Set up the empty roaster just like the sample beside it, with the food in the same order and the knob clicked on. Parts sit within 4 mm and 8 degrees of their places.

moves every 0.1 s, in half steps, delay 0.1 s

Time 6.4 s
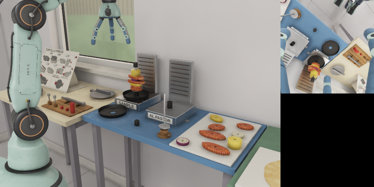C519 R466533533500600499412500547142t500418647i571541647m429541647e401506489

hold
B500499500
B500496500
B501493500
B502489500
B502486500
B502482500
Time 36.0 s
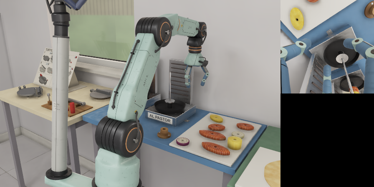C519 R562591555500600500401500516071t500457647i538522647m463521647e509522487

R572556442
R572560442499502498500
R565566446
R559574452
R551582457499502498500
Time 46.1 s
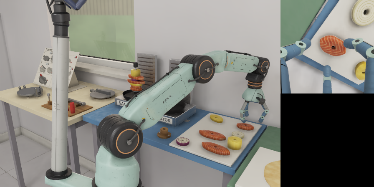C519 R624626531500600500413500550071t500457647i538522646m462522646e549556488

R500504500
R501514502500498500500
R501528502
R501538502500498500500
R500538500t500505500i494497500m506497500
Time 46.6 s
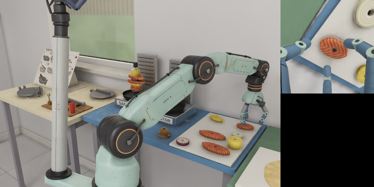C519 R624630531500600500413500549071t500457647i538522646m462522646e549556488

R500530500i491495500m509495500
R500522500t500505500i496498500m504498500
R500512500t500506500i496498500m504498500
R500506500t500503500i499500500m501500500
Rt500503499i495497499m505497499
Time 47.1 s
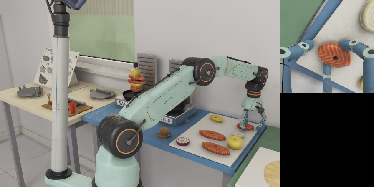C519 R624636531500600500413500548057t500464647i532518646m468518646e550558489

Rt500505498i491495498m509495498
Rt500507498i488494497m512494497
Ri489495497m511495497
hold
R498494501
R497474502
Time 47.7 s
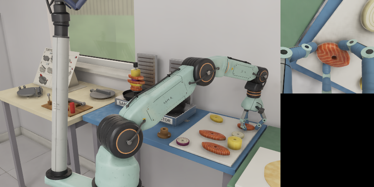C519 R624636531500600500413500548049t500469645i530515646m470515646e550558489

R484452508
R459436521500502500500t500502499
R436428533500504500500
R425426539498504501500
R424426540499504503500
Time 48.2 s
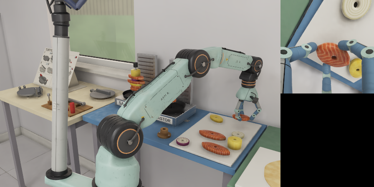C519 R616624535501600500413500550049t500469645i530515646m471515646e543549489

R424428540501504502500
R424428540500504500500
R421426539498504501500
R423426538499504503500
R427428538501504502500
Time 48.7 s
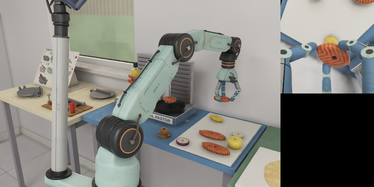C519 R595604546501600500415501553049t500469645i530515646m471515646e528535490

R425428539501504502500
R425428539501504502500
R424430540500504500500
R419436540498504501500
R414446544499504503500
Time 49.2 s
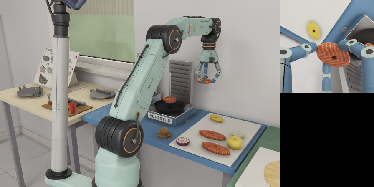C519 R574584557501600500418500557049t500469645i530515646m471515646e517528491

R409458547501504502500
R406470549501504502500
R404484550501506502500
R409496547
R430504536498502501500
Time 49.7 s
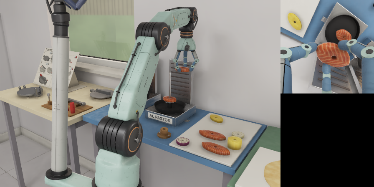C519 R549574569500600500420500560049t500469645i530515646m471515646e508526495

R454504524
R479504511501502502500
hold
hold
hold
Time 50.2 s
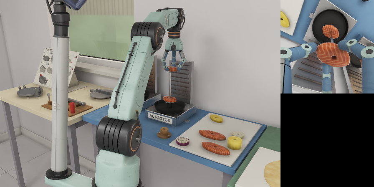C519 R538575575500600500421500562049t500469645i530515646m471515646e504526496

R498504501
R497510502
R497516502
R498522501
R500530500
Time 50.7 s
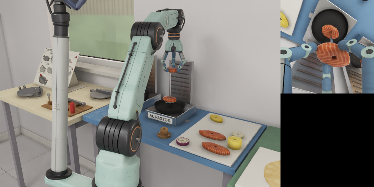C519 R538577575500600500421500562049t500469645i530515646m471515646e503526496

R500536500502500503500
R502536499509500511500
R503534498516500518500
R502536496520500525500
R502538496521500527500
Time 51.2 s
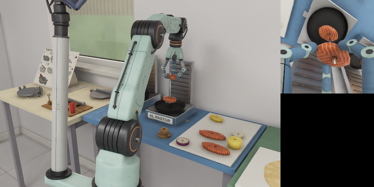C519 R538586575492600506422490561049t500469645i530515646m471515646e504524494

R503540498521500527500
R503542498520500525500
R503554498513500518500
R502570499506500510500m509497498
R498578501502500503500
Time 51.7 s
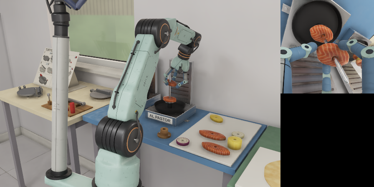C519 R538597575470593523427462557049t500470645i530515646m471515646e509523490

R498576501t500501500i493497498m507498498
R498556501i497499500m503499500
R498538501t500499500i501501500m499501500
R498522501t500497500i502502500m498502500
R498512501t500494501i504503500m496503500
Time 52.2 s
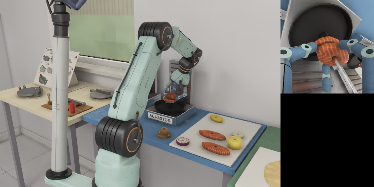C519 R538612575469592524427460556050t500469645i531515646m469515646e511526492

Rt500491501i506505500m494505500
Rt500491501i504504500
Rt500494501m497503500
Rm499502501
R502496499t500496501i503503501m497503501
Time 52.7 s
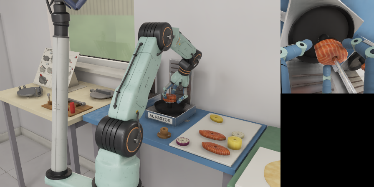C519 R538614575469592524427461556067t500458646i536520646m463520646e511526493

R506478494499502498500
R517464485496504498500i502502500
R540476466491512496500
R565500448484522493500
R577518438480526491500
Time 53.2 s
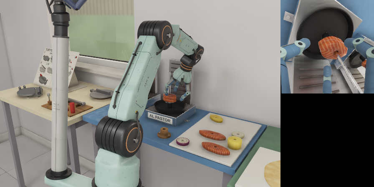C519 R542609571472593522429464561075t500455647i539523647m461523647e511525490

R581526436480528491500
R586530445482528490500
R593534452483530487500
R596536469483530487500
R598536484484530486500
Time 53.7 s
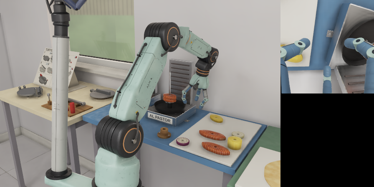C519 R565616555485598512446482582075t500455647i539523646m461523647e518527489

R599536497484528486500
R595536505487526487500
R578530508490522487500
R554520507494514490500
R524508504497506495500
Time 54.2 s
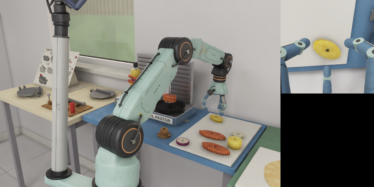C519 R591625554498600501467498594075t500455647i539523646m461523647e530541496

R507502503
hold
hold
R500514500
R500528500
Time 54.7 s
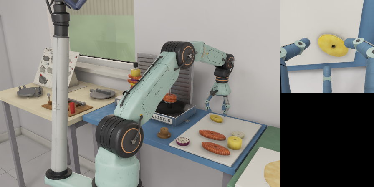C519 R594626554500600500470500595075t500455647i539523646m461523647e532544497

R500538500500502500500
R500538500t500505500i495497500m505497500
R500532500i491495500m509495500
R500522500t500505500i496498500m505497500
R500512500t500506500i496498500m505497500
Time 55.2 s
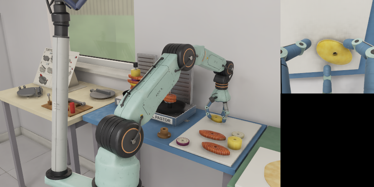C519 R594635554500600500471500596064t500459647i534520647m466520647e533547499

R500506500t500506500i500501500m501500500
Rt500503499i495497499m506497499
Rt500504498i491495498m510495497
Rt500506498i487493497m513493496
hold
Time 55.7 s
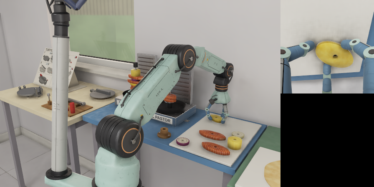C519 R594636555500600500471500596057t500465646i533518646m468517647e533547499

R500498500
R497482499500498500500t500503499i489496497
R494460499500494500500
R478436499500490500500m511497497
R461420501500486500500
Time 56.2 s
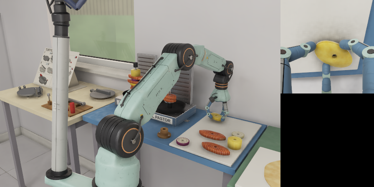C519 R594632554500600500469500595054t500467645i532516646m469515646e533545498

R449414501500484500500
R447412502500482500500
R448414499500482500500
R448412499500482500500
R448412499498482501500
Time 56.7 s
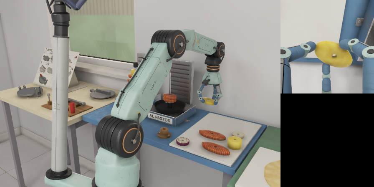C519 R581609554501600500455500589053t500467645i532516646m469515646e522532493

R447412502499482503500
R445414503501482502500
R444418504500482500500
R438422514498480501500
R433432525498480501500
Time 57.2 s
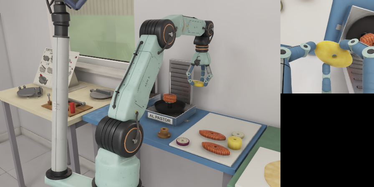C519 R566586555500600501440500580053t500467645i532516646m469515646e512523487

R426448541500478500500
R422464553501478502500
R426484562499480503500
R433500563498482501500
R447506551500486500500
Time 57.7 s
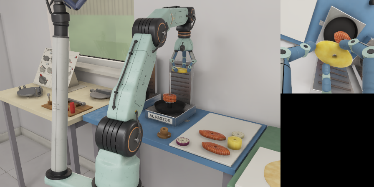C519 R547574566500600500426500567053t500467645i532516646m469515646e505523491

R465504535503492501500
R484502517501496502500
hold
hold
hold
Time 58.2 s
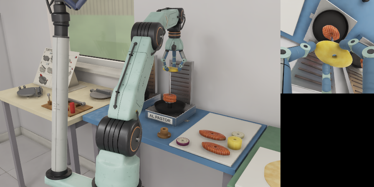C519 R539575575500600500421500561053t500467645i532516646m469515646e504526497

R498504501
R498510504
R499516503
R500522500
R499528498504500502500
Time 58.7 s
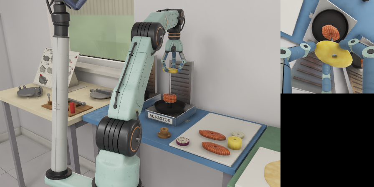C519 R538577575500600500421500561053t500467645i532516646m469515646e504526496

R500534500506500506500
R502538499511500514500
R503542498518500522500
R505542497521500527500
R504544495522500529500
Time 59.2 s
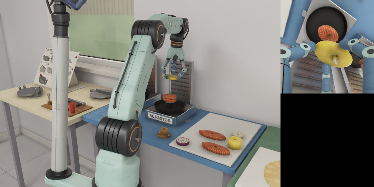C519 R538588575487599510422484560053t500467645i532516646m469515646e506523492

R503550498520502525500
R502556499517502520500
R500568500509500511500
R500574500t500502499i492497498m508498498
R498562501t500501500i497499500m503499500
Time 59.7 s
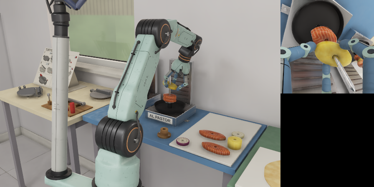C519 R538600575471593524427462557053t500468645i532516646m469515646e509524490

R498540501t500499500i501500500m499500500
R498522501t500496500i502502500m497502500
R498510501t500494500i504503500m496503500
Rt500491501i505505500m494505500
Ri503504500m496505500
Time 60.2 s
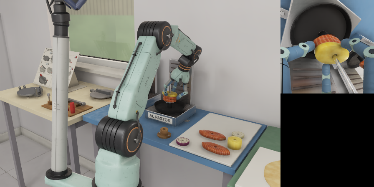C519 R538610575470593523427462557060t500464645i535518646m466517646e510525492

hold
Rt500498501m499502501
R502498499
R507480493
R516464481497500499500
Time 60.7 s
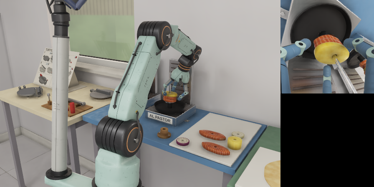C519 R538609575470593523427462557072t500456647i538522646m461522647e510525492

R529468447495502496500
R536486417493502493500
R540504400492502491500
R539516396491502489500
R540524398491500489500
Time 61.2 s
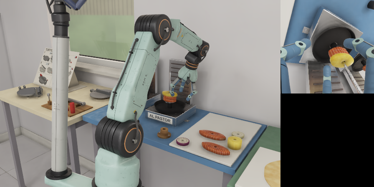C519 R547605556476595519426469560072t500456647i538522646m462522647e508519483

R540528398492500491500
R539530399490502492500
R539530399489502490500
R540528400491502489500
R540528400491502489500
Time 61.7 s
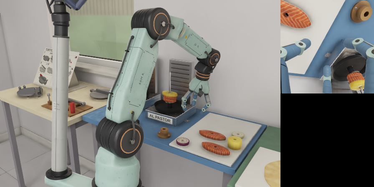C519 R558613528484598513425480563072t500456647i538522646m462522647e506514473

R537528400489502490500
R537528400489502490500
R539528399491502489500
R540528400492502491500
R538528401492502491500
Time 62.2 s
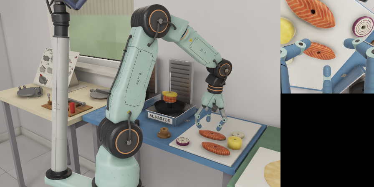C519 R568620500493600506425491565072t500456647i538522646m462522647e506512467

R537528404491502489500
R530522423492502491500
R521516450
R510508475496500498500
hold
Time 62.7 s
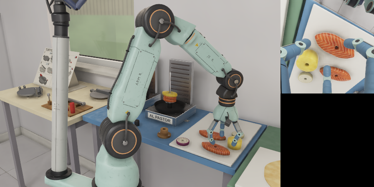C519 R576626481499600501425499566072t500456647i538522646m462522647e508512464

R500500500
hold
R500502500
R501514502
R501526502500498500500
R500536500
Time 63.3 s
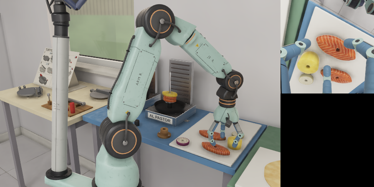C519 R576627480500600500425500566072t500456647i538522646m462522647e509512464

R500540500500498500500t500505500i495497500m506497500
R500532500i491495500m509495500
R500522500t500505500i495497500m505498500
R500512500t500505500i496498500m505497500
R500506500t500505500i501501500m501500500
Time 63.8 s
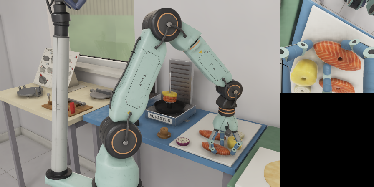C519 R577636480500600500424500565061t500461647i533518646m467519647e514515466

Rt500503499i496498499m505498498
Rt500505498i491495498m509495497
Rt500507498i486493496m513493496
Rm512494497
R500496500
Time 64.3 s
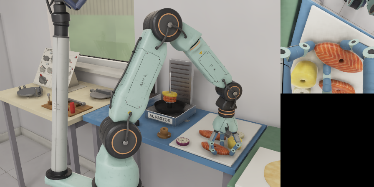C519 R577637480500600500424500565056t500465646i532518646m469517646e515515466

R499478506i488495497m511496497
R495456515
R486442542m511496497
R475436570500498500500
R467434584
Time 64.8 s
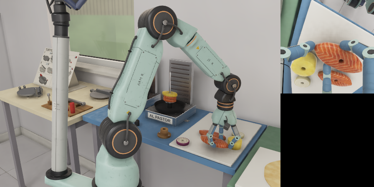C519 R575629484500600500424500565055t500465646i531518646m469517646e509513465

R466434586
R467434588501498502500
R467436588
R468436585
R466434586
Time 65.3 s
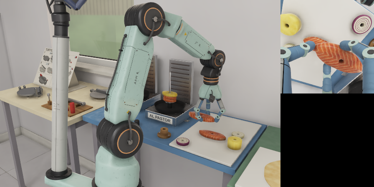C519 R566611507500600499423501564055t500465646i531518646m469517646e500510466

R466434586501498502500
R468436585
R469436587501498502500
R469436587i489494497m512497497
R466434586503498501500
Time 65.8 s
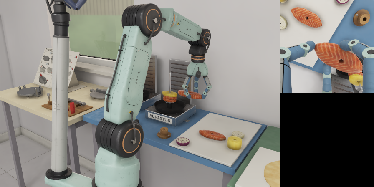C519 R558593531500600499423501563055t500465646i531518646m469517646e499511470

R466436586
R468438585501498502500
R467442588
R464460595
R464480595503498501500
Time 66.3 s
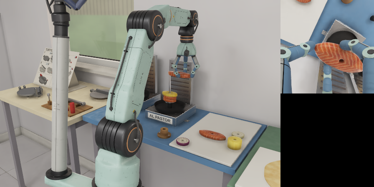C519 R549576554500600499422500562054t500465646i531517646m470518646e502517482

R472500576
R480510555
R490508525
hold
R500500500
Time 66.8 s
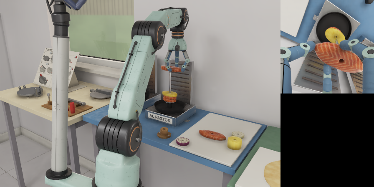C519 R542575572500600500421500562054t500465646i531517646m470518646e505525495

hold
hold
R498504501
R497510502
R498516501
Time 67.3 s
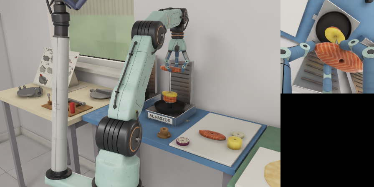C519 R542575572500600501421500562054t500465646i531517646m470518646e504525495

R500520500
R500526500
R500532500501500502500
R500542500505500509500
R502552499512500516500
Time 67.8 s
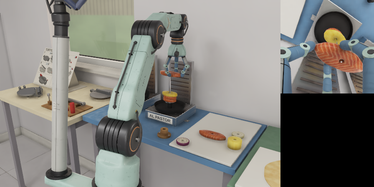C519 R541583572499600501421498561054t500465646i531517646m470518646e504524494

R503560498517500520500
R504564495518500522500
R502566499512500516500i488495496m510495497
R500564500t500504499i491496498m508497498
R500552500t500499500i497499500m503500500
